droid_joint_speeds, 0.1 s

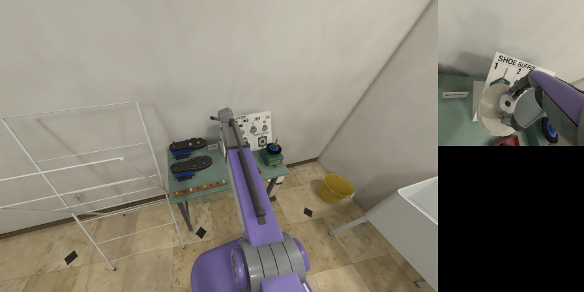R joints 10 95 137 -20 -64 35, 750 -169 253, 0 0 -100, 75 -66 0, 32, tips 15 20 122, 24 68 123, 6 66 123, -8 28 64, -17 31 57. Torso joints 697. Base. Camera 34 144 881, 67 -23 -70, -33 -95 0

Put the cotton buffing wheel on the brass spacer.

[0.37, 0.12, -0.028, 0.23, 0.00, -0.43, 0.82, -0.001, -0.017, 0.006, 0.000, 0.000, 0.000, 0.001, 0.013, 0.005, 0.000, 0.000, 0.000, 0.000, 0.000, 0.000, 0.000, 0.000, 0.000, 0.00]
